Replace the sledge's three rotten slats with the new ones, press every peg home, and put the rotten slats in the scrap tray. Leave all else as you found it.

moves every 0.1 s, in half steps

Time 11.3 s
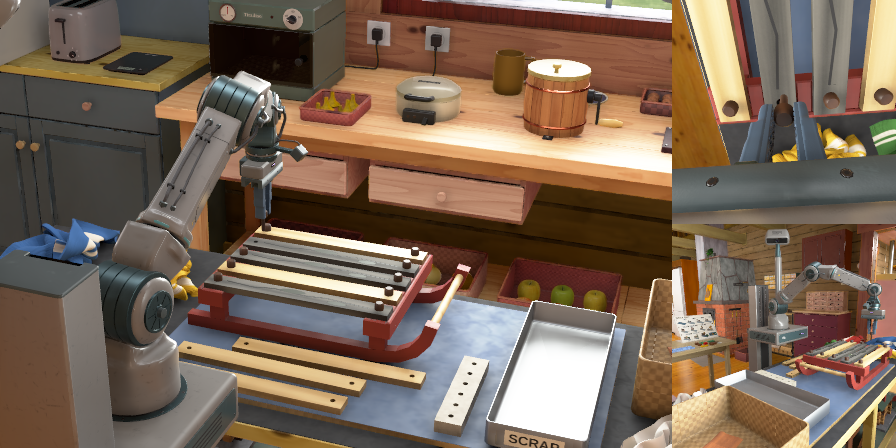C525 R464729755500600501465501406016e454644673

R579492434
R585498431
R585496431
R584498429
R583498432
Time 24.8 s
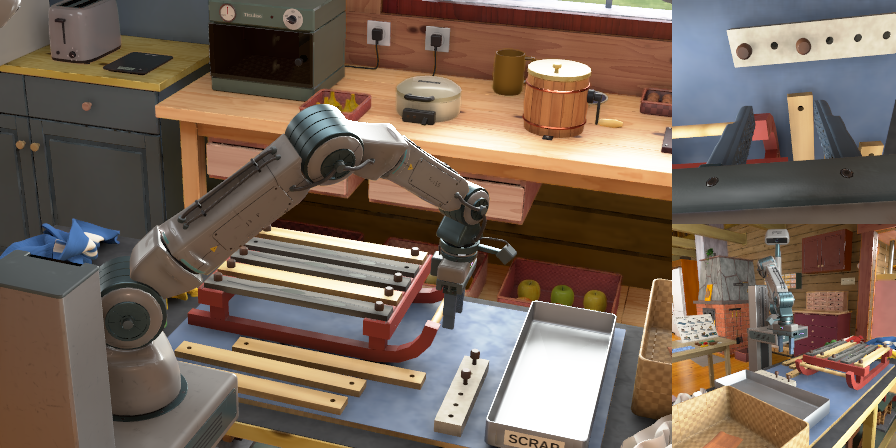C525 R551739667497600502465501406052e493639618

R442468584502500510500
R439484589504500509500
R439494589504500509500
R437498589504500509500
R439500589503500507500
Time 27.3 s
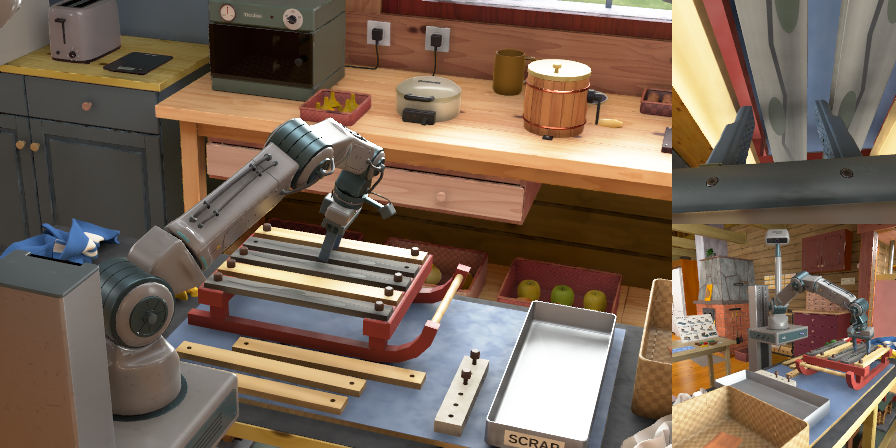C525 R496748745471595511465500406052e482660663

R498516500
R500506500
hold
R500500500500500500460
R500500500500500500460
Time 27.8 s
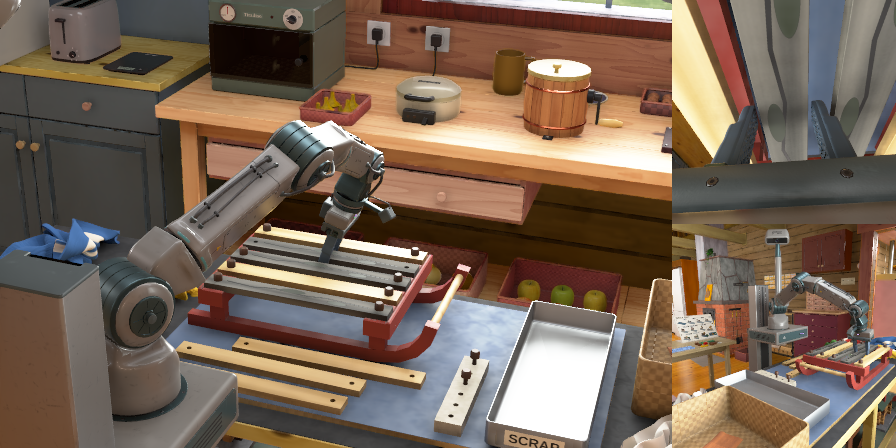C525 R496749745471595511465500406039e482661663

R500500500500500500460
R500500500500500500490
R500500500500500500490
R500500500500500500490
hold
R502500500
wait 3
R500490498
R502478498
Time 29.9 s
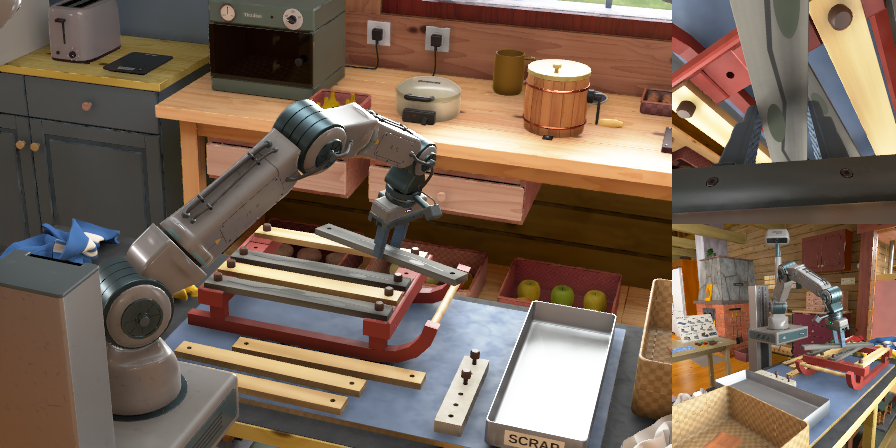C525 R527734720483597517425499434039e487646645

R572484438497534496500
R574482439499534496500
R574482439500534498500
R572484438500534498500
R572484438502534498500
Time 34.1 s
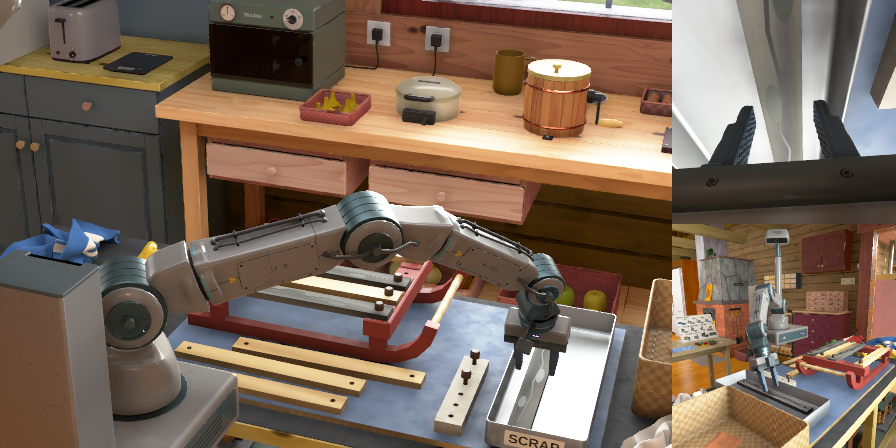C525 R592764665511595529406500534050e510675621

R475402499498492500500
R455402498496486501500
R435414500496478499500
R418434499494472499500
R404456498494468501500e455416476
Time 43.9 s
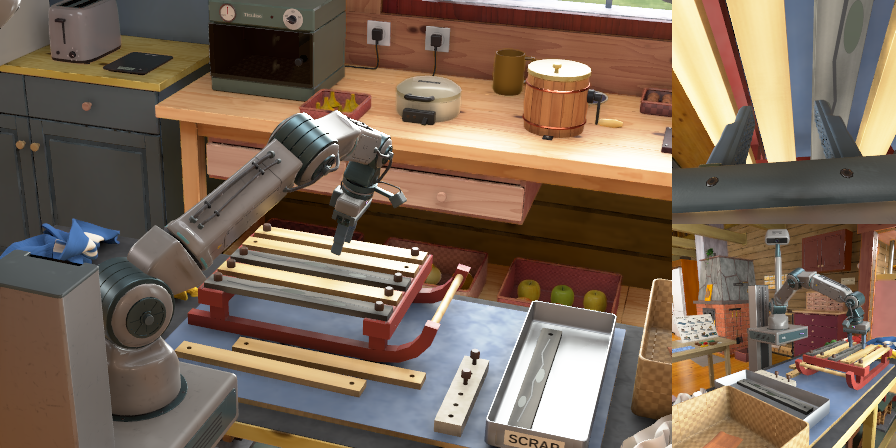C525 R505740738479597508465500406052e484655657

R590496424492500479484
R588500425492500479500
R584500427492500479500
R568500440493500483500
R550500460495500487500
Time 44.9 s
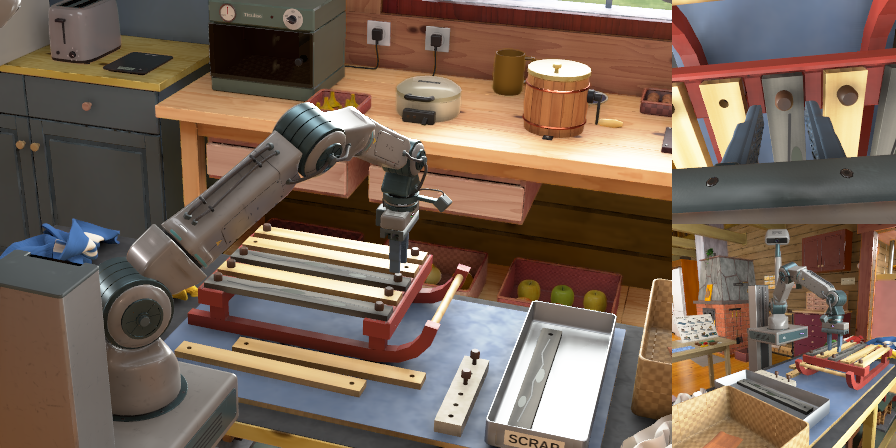C525 R531740716500600500465500406036e487648647

R500538500
R500536500
R500520500
R500508498
R502504500
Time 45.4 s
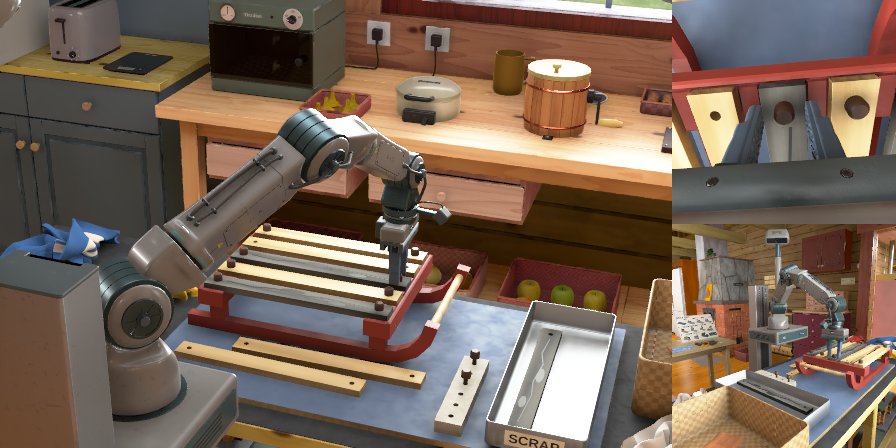C525 R531746716500600500465500406036e488651648

R502502500
hold
R500500500500500500464
R500500500
hold
hold
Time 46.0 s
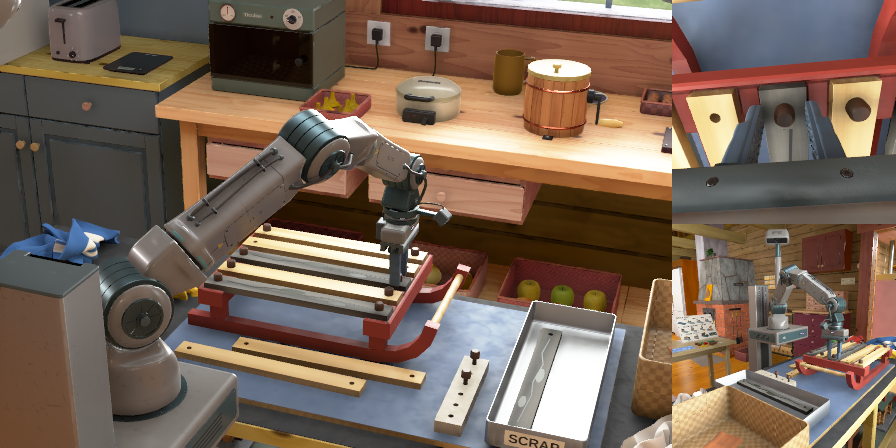C525 R531747716500600500465500406027e488651649

hold
hold
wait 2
R500488500
R500472500
R500448500
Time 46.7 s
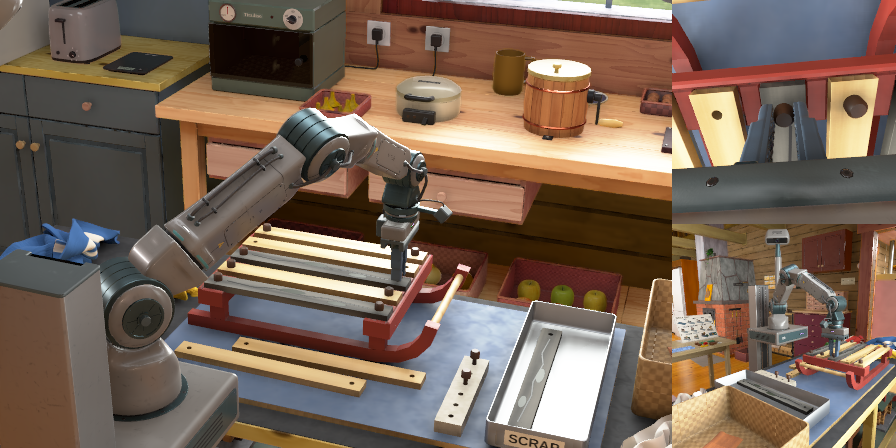C525 R531744716500600500465500406016e488651648

R500430502502502500500
R504430511502510500500
R509448525500518500500
R513472538498524500500
R514490544498528500500
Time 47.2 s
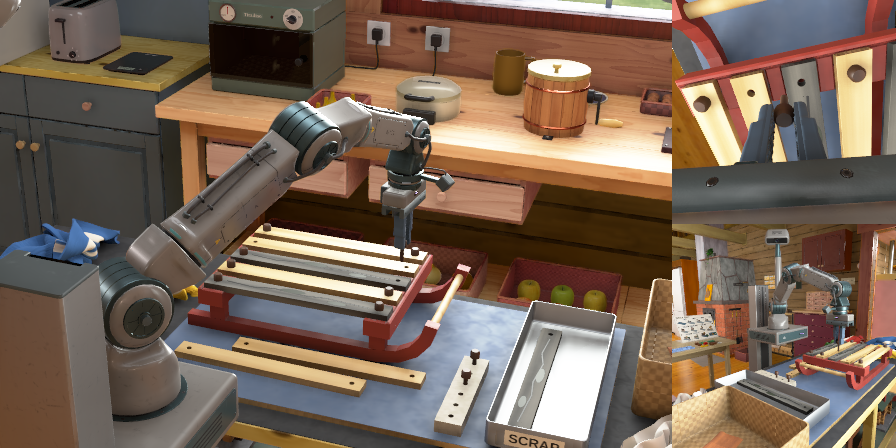C525 R533730722500600500452500412016e485649650

R516500544500530500500
R516504542500528500500
R512512530500522500500
R508520519500514500500
hold
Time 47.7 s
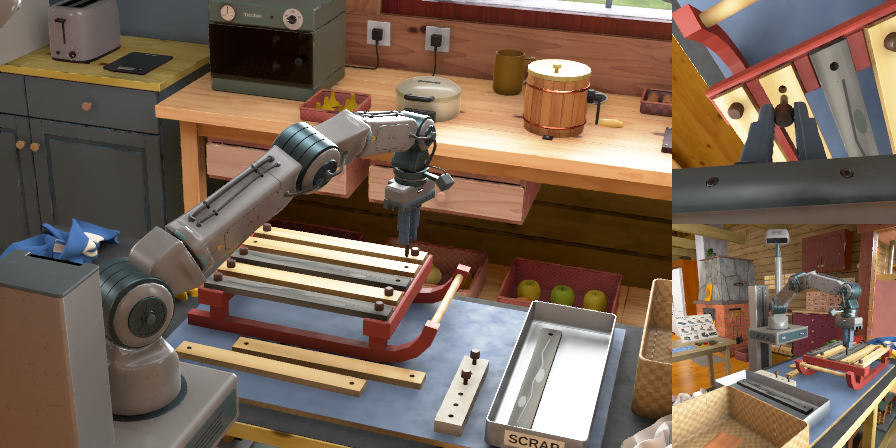C525 R536733730500600500435500424016e485661660

R502504500
hold
hold
R500516500
R500534502
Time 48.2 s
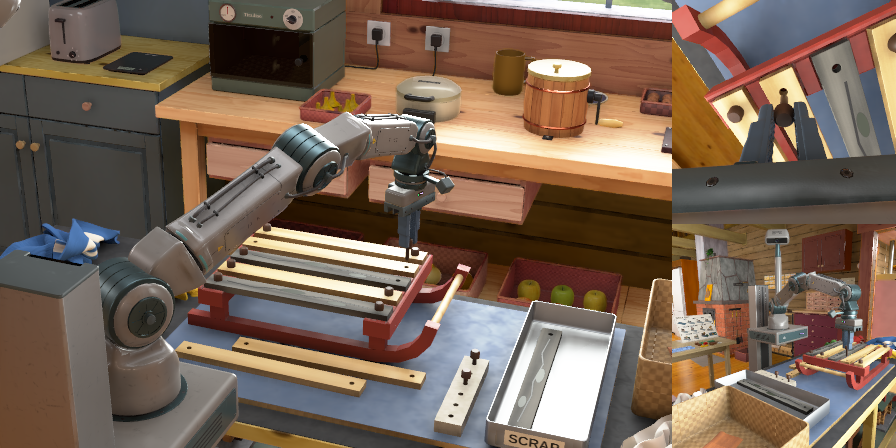C525 R536735730500600500435500424016e485662660

R500542502
R498540500
R498536498
R500530500502494498500
R500520500500456500500
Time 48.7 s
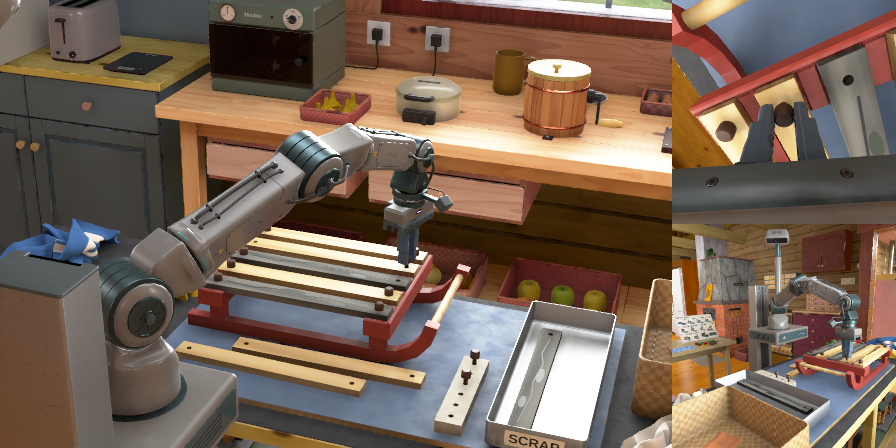C525 R536744730501600500440501420016e486665661

R500512502500418500500
R500516502500424500500
R500520500500446500500
R500522502500458500500
R500522502500464500500
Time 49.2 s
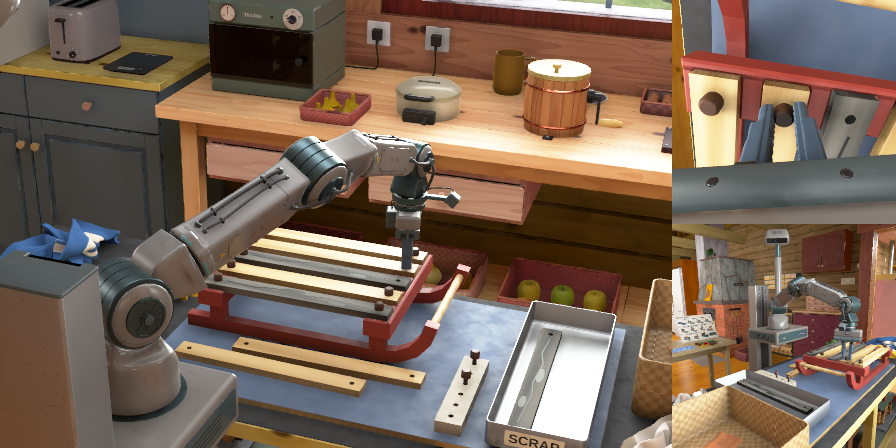C525 R536746730501600500492500400016e488667660

R500516502500478500500
R500512502
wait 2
R500506502
R500500502
R500498502
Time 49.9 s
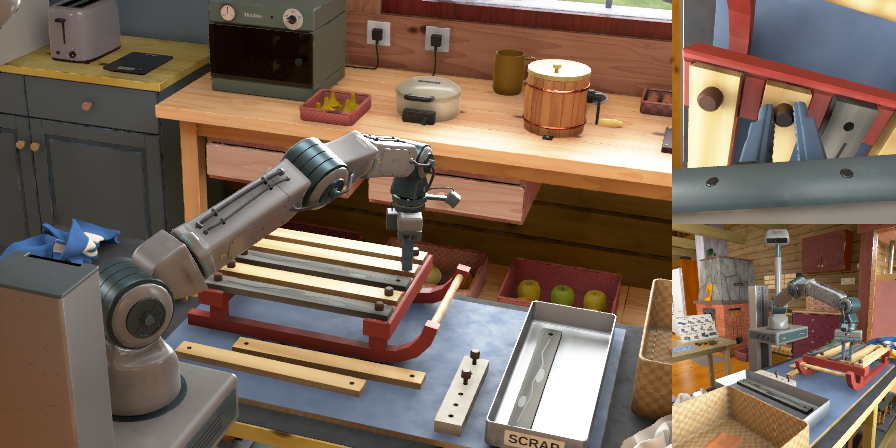C525 R536747730500600500498500400016e488668660

hold
hold
R500498502502500500520
hold
hold
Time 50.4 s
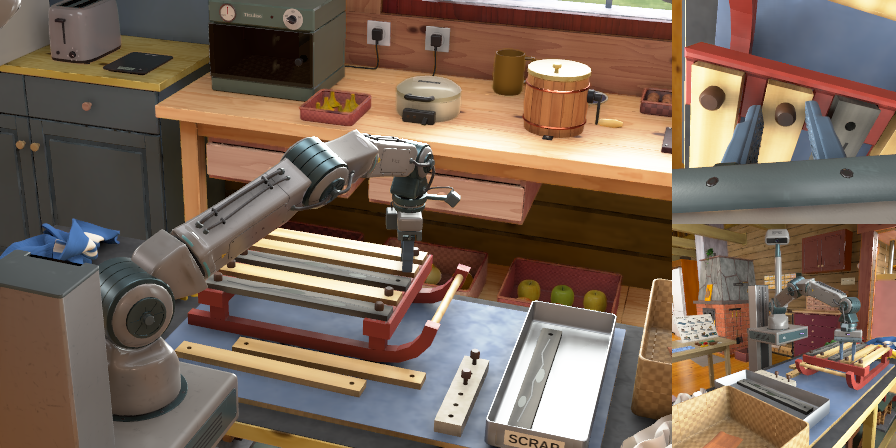C525 R536747731500600501498501400036e488667660

hold
R498486498
R492460500
R468448504500504500500
R433458513500508500500
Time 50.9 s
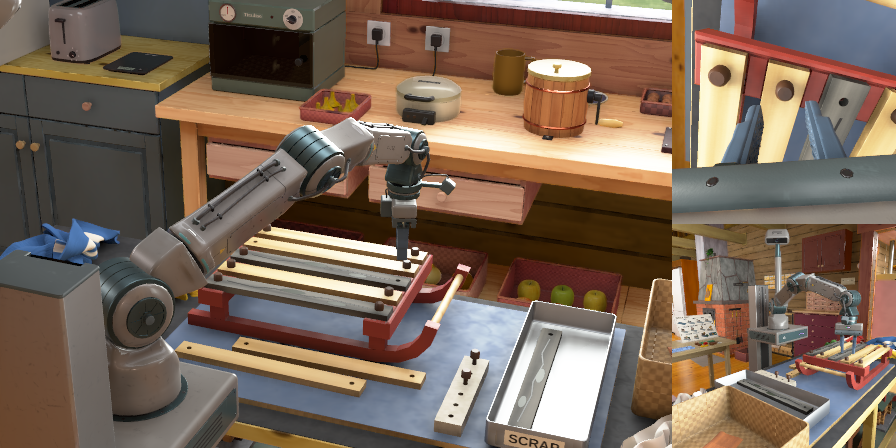C525 R532739731501600501496501400036e487662659

R408474517500510500500e470440493
R396488520498512500500
R393496518500512500500
R394500520500512500500
R393500518500512502500
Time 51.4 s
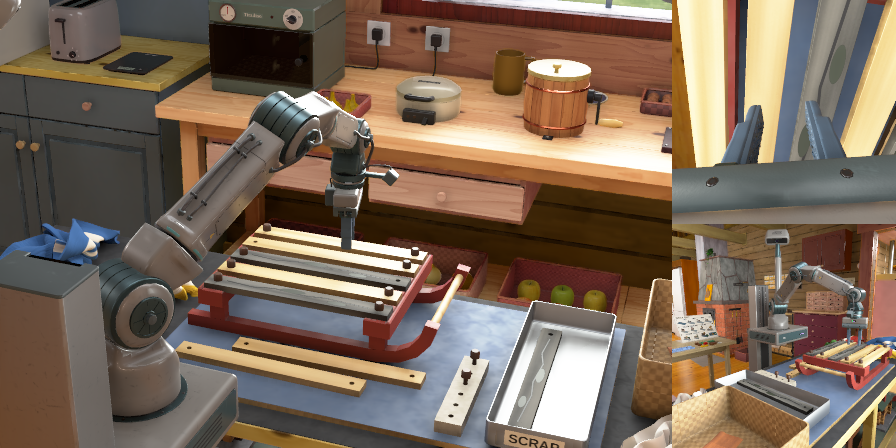C525 R503737736501600501485501401036e476647659

R396500520500512502500
R396500520500512500500
R393500518500512500500
R395500518500512500500
R397500517498512502500
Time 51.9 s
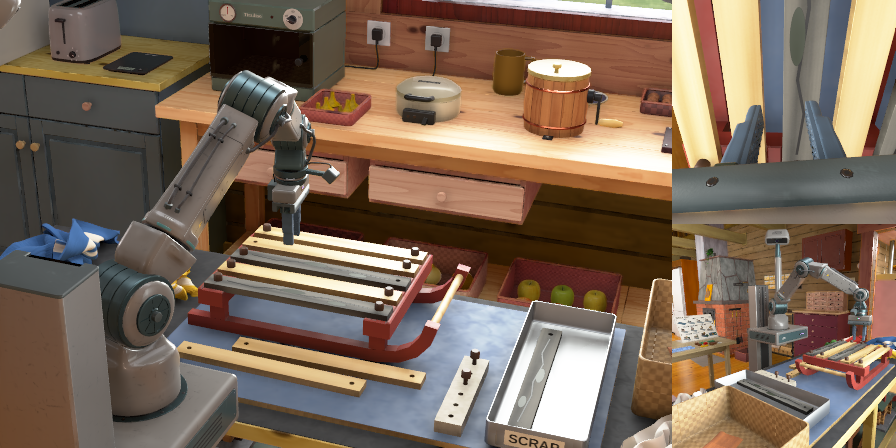C525 R475737741501600501474501403036e464639662

R396500520498512502500
R396500520500512500500
R414506516500510500500
R441516509500506500500
R472520505500504500500
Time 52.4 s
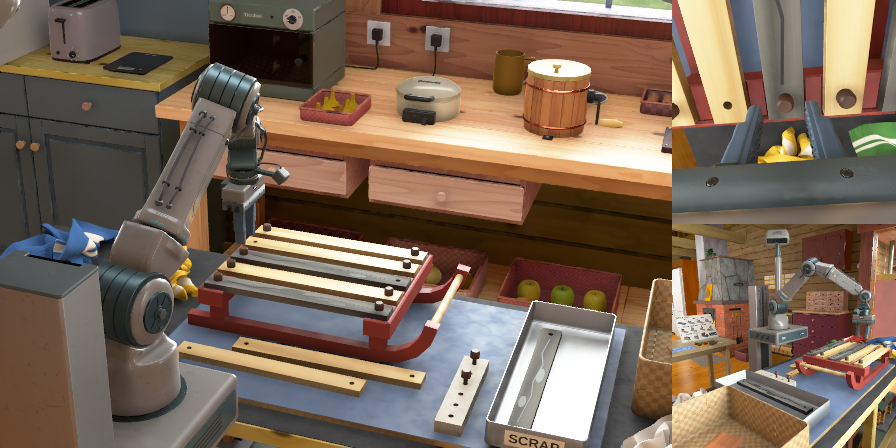C525 R453739745501600500466501406036e452638668

R490510502
hold
hold
hold
R502520500
R502538500
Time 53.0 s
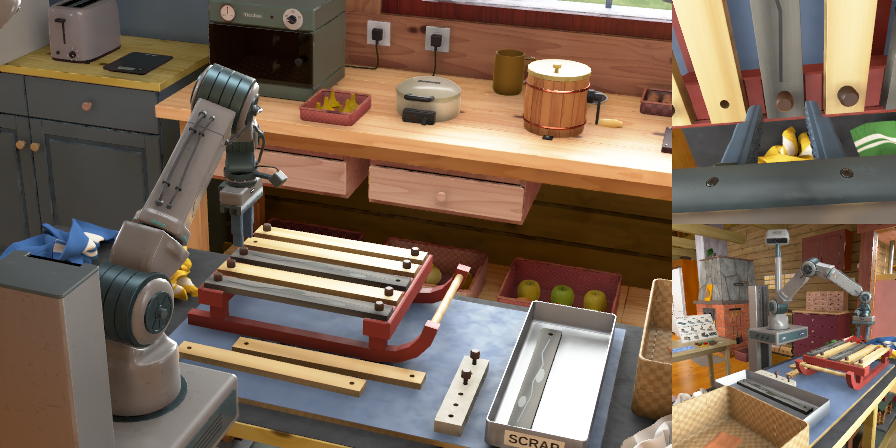C525 R452741745501600501465501406036e452639669

R500536500
R498522500
R500510500
hold
hold
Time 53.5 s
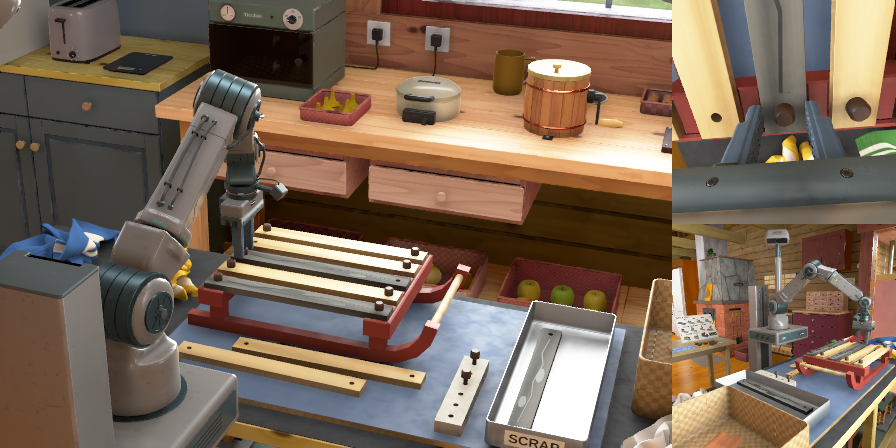C525 R452747745501600500465501406036e453641671

R500500498500500502464
hold
R500500500
hold
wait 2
R500488500
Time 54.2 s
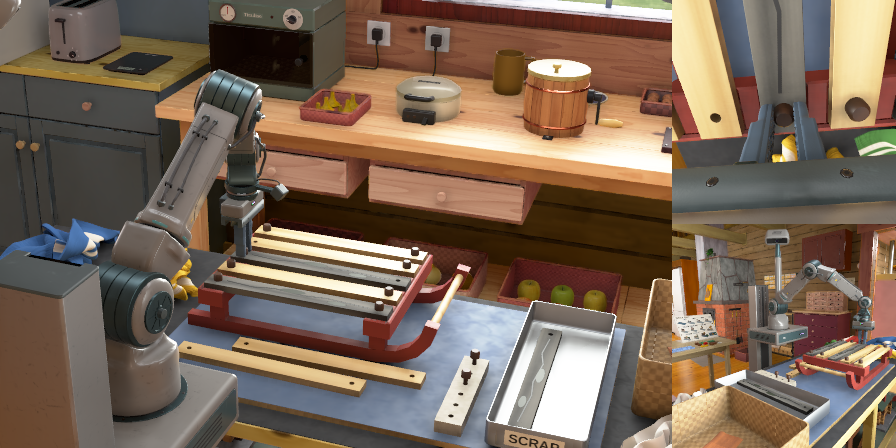C525 R452747745500600500465500406016e453641671

R500474500
R502448500
R502432502
R507434513500510500500
R511456528500520500500
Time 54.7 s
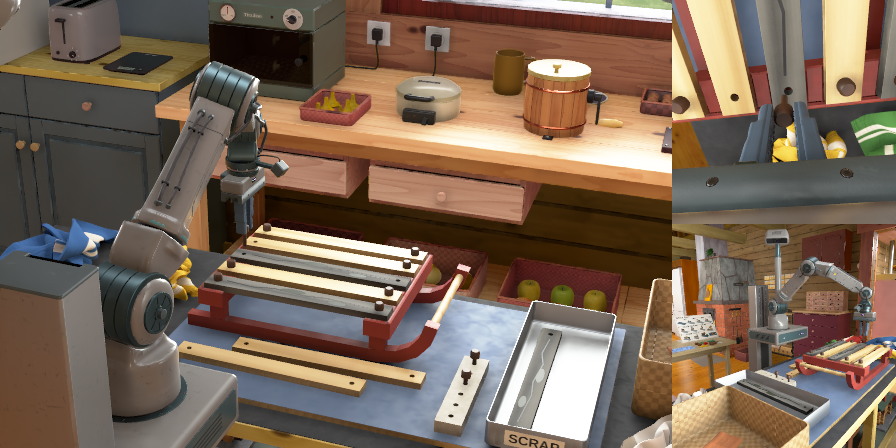C525 R453733747500600501460501408016e452637667

R514482540500526500500
R516492542500528500500
R516494542500530500500
R516496540500528500500
R510506531500520500500
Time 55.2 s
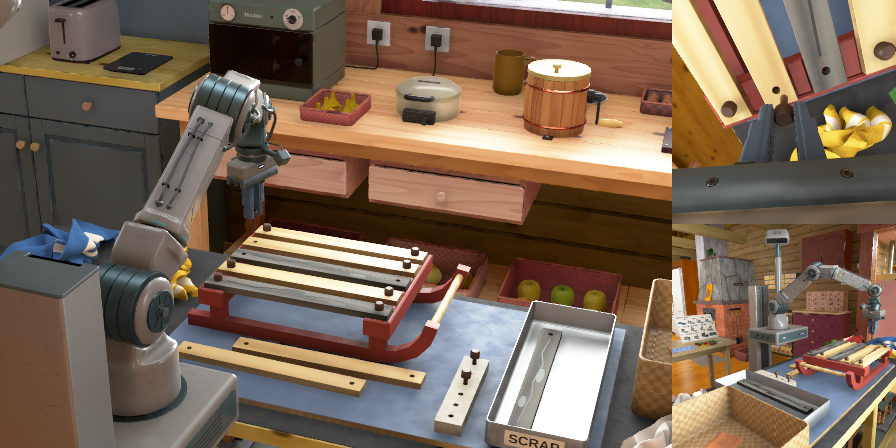C525 R457731758500600500438500421016e450644674

R506516519500512498500
R503512507
R500504502500502500500
hold
hold
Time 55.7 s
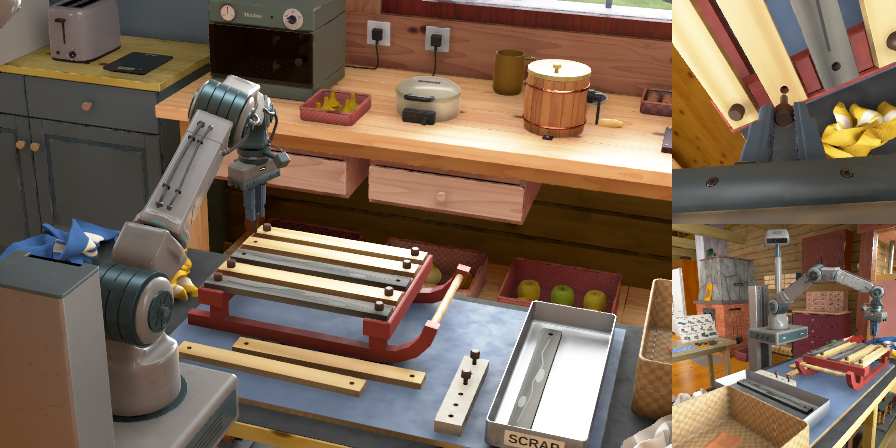C525 R458733760500600500435500424016e449647677

R500516500
R500532498
R500540500
R500540500
R500538500
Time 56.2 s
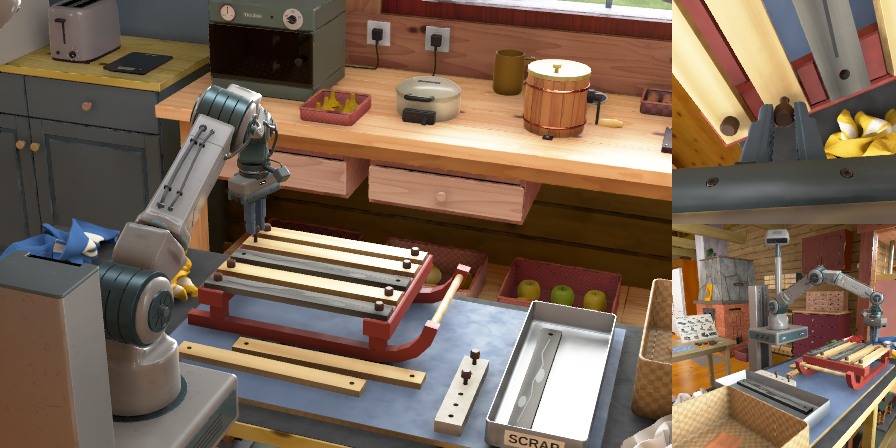C525 R457742760500600500435500424016e450650678

R500532498500492500500
R500520500500454500500
R500512500500418500500
R500516500500424500500e528514497
R500518500500448500500
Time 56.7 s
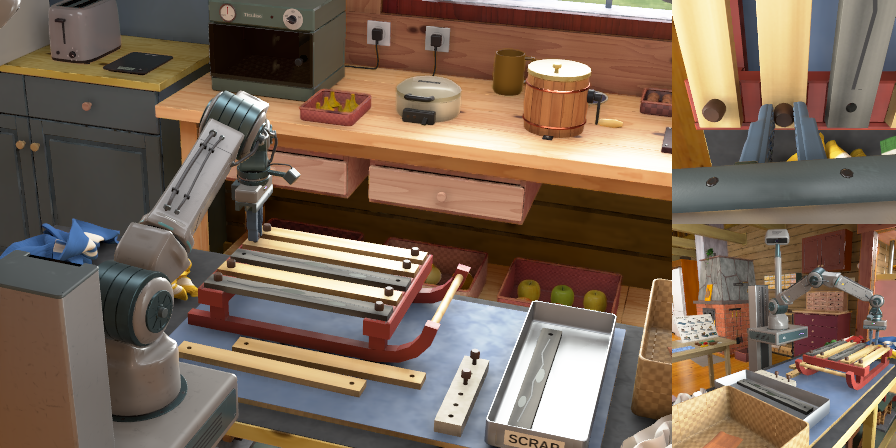C525 R457745760501600500478501402016e454653678

R500522500500460500500
R500522500500464500500
R500516500500476500500
hold
hold
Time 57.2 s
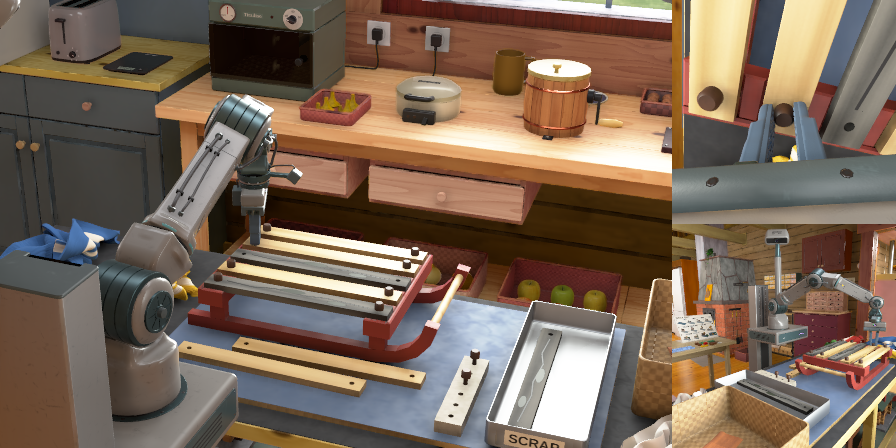C525 R458747760501600501498501400016e456655678

R500506500
R500500500
R500498500
hold
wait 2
R500498500500500500520
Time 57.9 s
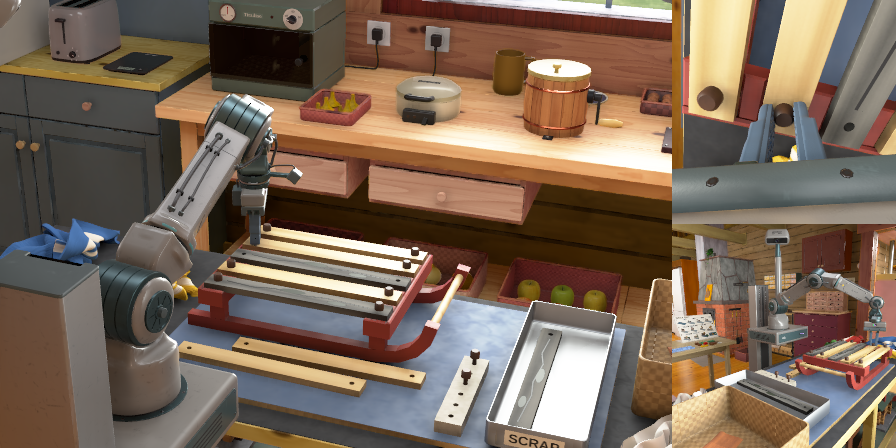C525 R458747760501600501499501400016e456655678

hold
hold
hold
R502496498
R504474497500502502500
R509452492
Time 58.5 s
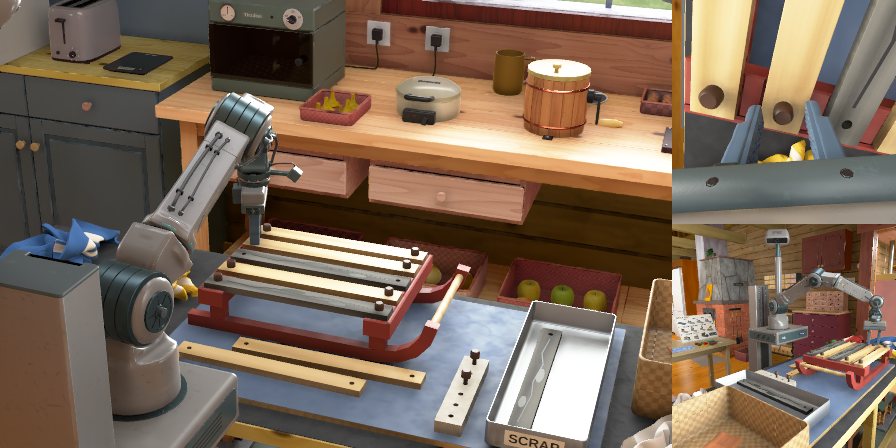C525 R458745759500600501498501400036e456653677

R528440474501508508500
R549446456505514513500
R567470445505518517500
R572498438504520520516
R571512436504522520500
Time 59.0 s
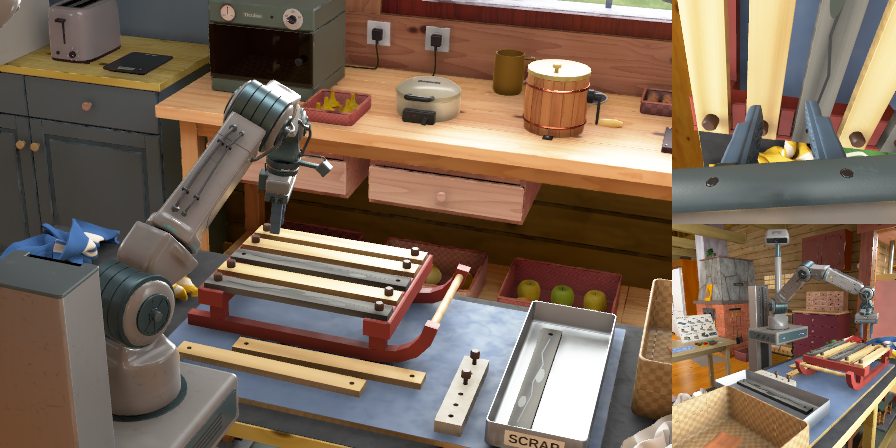C525 R471735748488599505485503401039e467644664

R573514435504522520500
R571516436502520522500
R566518441502520520500
R551522456501516514500
R528524474501508508500
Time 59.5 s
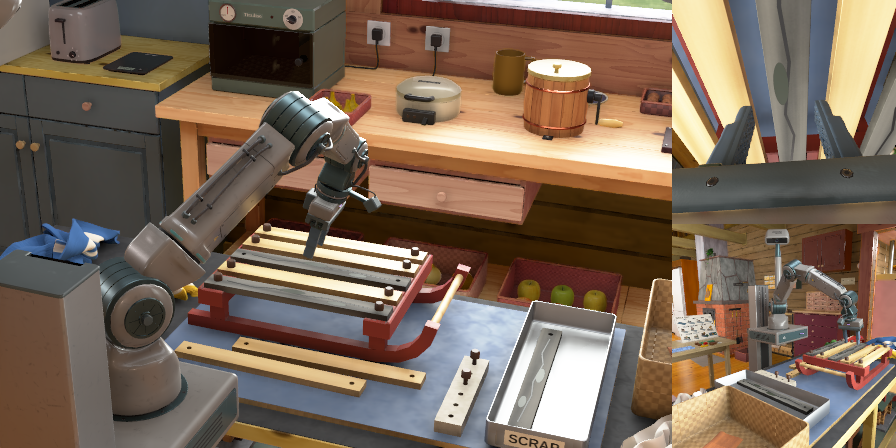C525 R489740732473596511466501406052e482645650

R510518490501502504500
R504508497
hold
hold
R498516500
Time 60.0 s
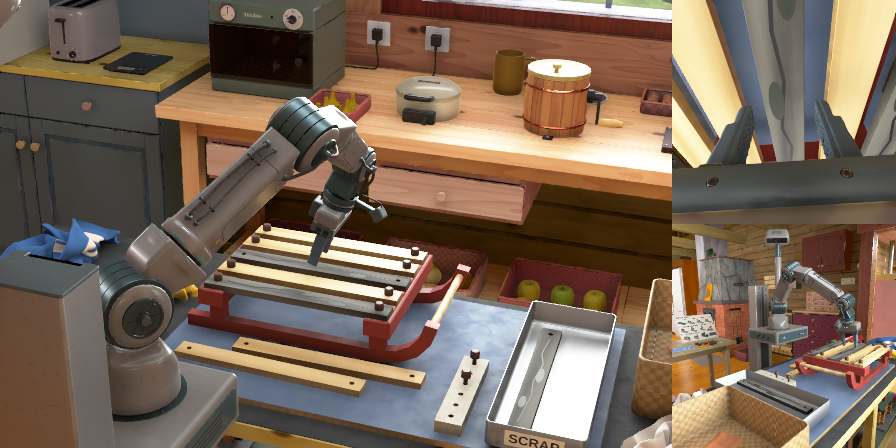C525 R491742731471595511466501406052e484647650

R500532500
R502534500
R502526500
R500514498
R500506500
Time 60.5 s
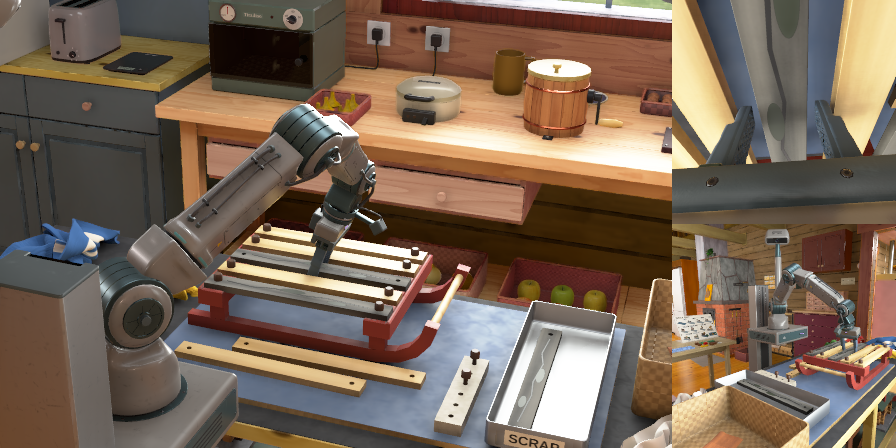C525 R491749731471595511466501406052e485650651

hold
hold
R500500500500502500460
R500500500500502500460
R500500500500500500460
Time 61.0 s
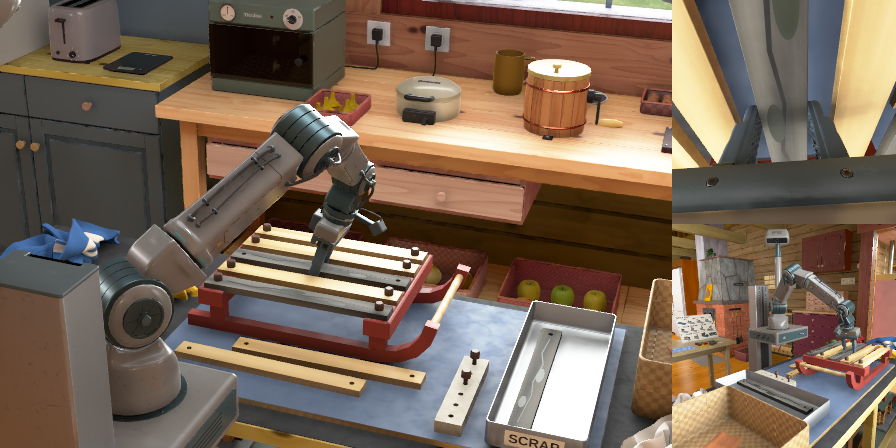C525 R491749731471595511465501406039e485650651

R500500500500500500490
R500500498500500500490
R500500498500500500490
R500500500
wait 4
R498490500
R500478500
R506458497498502498500
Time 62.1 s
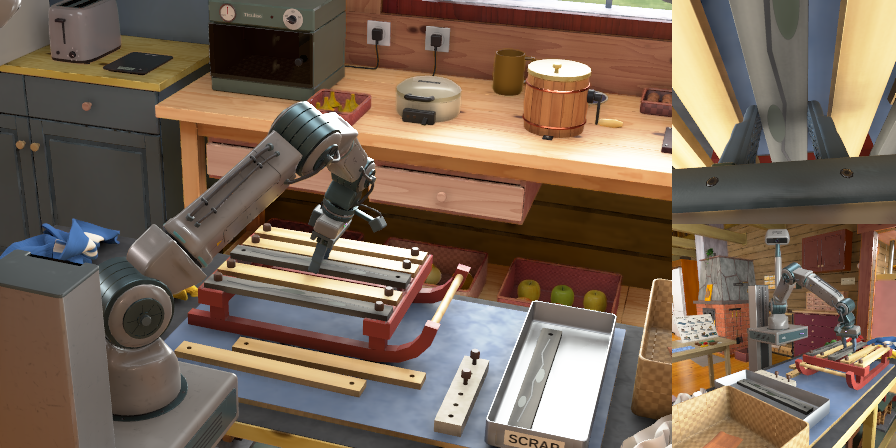C525 R491746731471595511465500406039e485649651

R515446491498506498500
R536448475498516498500
R561460458495526497500
R574474451495532497500
R576488451495532497500
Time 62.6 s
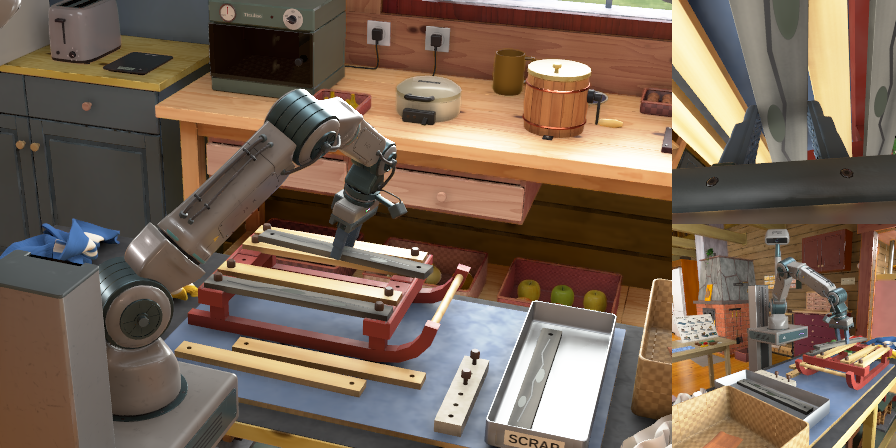C525 R505735722477596513446499416039e484641643

R576494449497532496500
R576494449497534496500
R576494449497534496500
R574494451497532496500
R574494451497532496500
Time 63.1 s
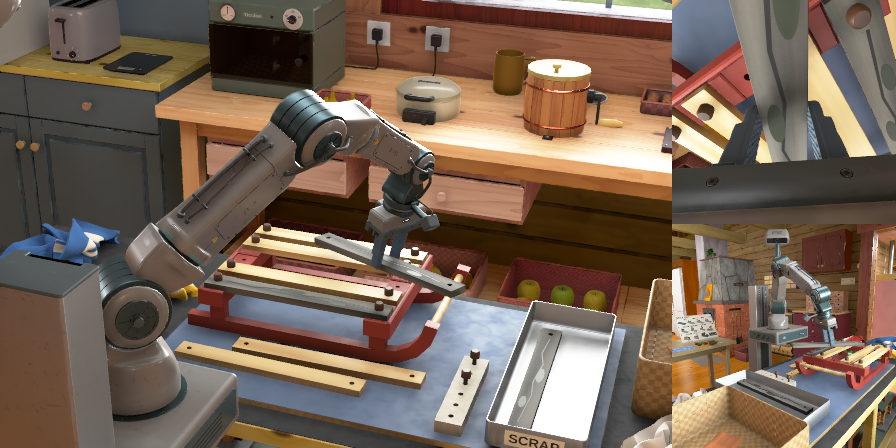C525 R526734708484597517423499437039e487639635

R574492451497534496500
R576494449499534496500
R576494451502534498500
R576492451502534498500
R576494449500534498500
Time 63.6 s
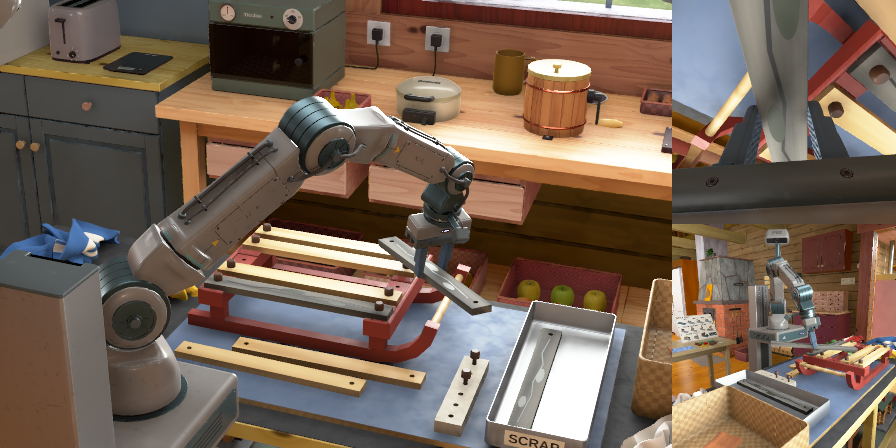C525 R547732695493598521406501465039e490640629

R576494449502534498500
R576492449502534500500
R578492449502534500500
R576494449504534499500
R576496449504534499500
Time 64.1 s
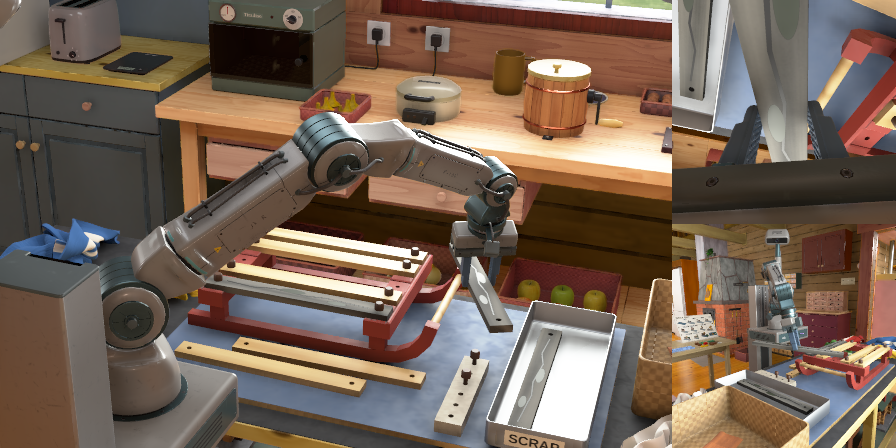C525 R568731681501597525400502497039e495644624

R576498449504532499500
R574508451506532499500
R574522451506534499500
R569542455506532499500
R563564458506526499500
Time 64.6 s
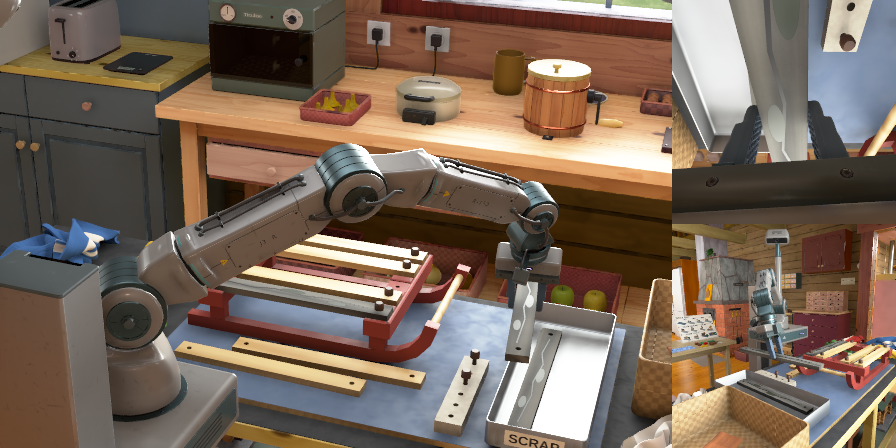C525 R587737668509596528404501527039e503655620

R545584471504520499500
R527590483502514500500
R513576492
R505554495
R502526498
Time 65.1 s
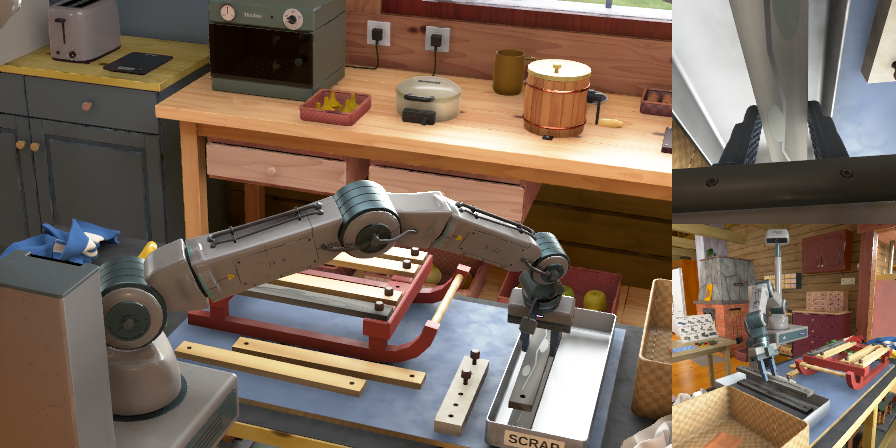C525 R593757664511595529406500534039e509670620

R500508500500500500500
hold
hold
R498524500
R498548498
R498556498
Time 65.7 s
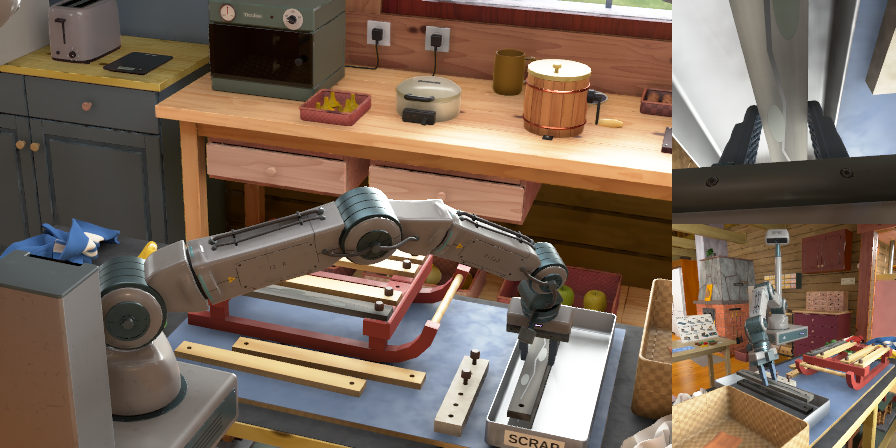C525 R593762664511595529406500534039e510674620

R500544500
R498526500
hold
hold
R500500500500502500511
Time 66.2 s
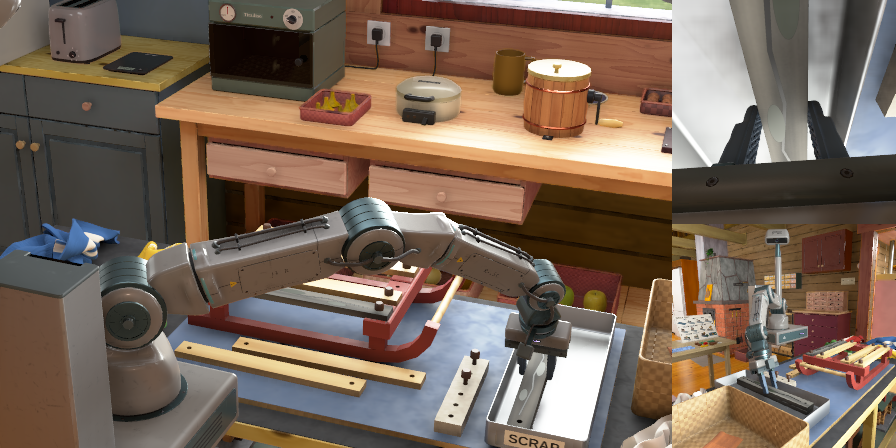C525 R593768664511595529406501534039e511677620

hold
hold
hold
R498496500
R498472500500498500500
R494444499
